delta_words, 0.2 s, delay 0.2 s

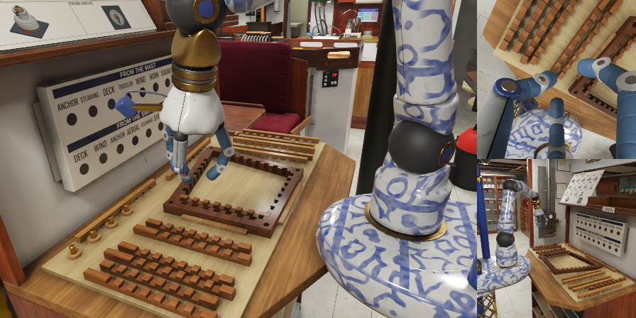R -83 248 472, -14 98 14, 29 -10 95, 35, tips 0 -8 146, 30 17 147, -29 17 147. Base. Camera 487, -1 43 90, 100 2 0

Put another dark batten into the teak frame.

R left 32 down 76 away 4 tipnear 7 cw 6 tipright 6t500500500i500500500m500500500 B500500500
